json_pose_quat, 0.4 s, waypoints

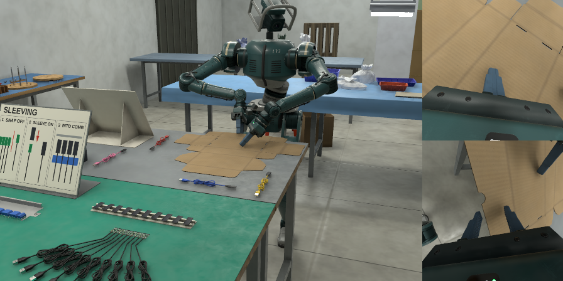R 377 -56 808, 56 17 -81, 82 1 57, 50. L 562 16 818, 29 -59 -75, -90 -43 -2, 0. Base. Camera 2350 580 1436, -88 -36 -31, -37 93 -2
{"right": {"position": [0.377, -0.056, 0.808], "rotation": [0.154, 0.651, 0.694, 0.267], "gripper": 0.050}, "left": {"position": [0.562, 0.016, 0.818], "rotation": [0.181, 0.789, -0.505, 0.301], "gripper": 0.000}, "base": [0.000, 0.000, 0.000]}

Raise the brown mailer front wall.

{"right": {"position": [0.379, -0.057, 0.809], "rotation": [0.153, 0.651, 0.694, 0.267]}, "left": {"position": [0.562, 0.017, 0.810], "rotation": [0.178, 0.791, -0.505, 0.295]}}
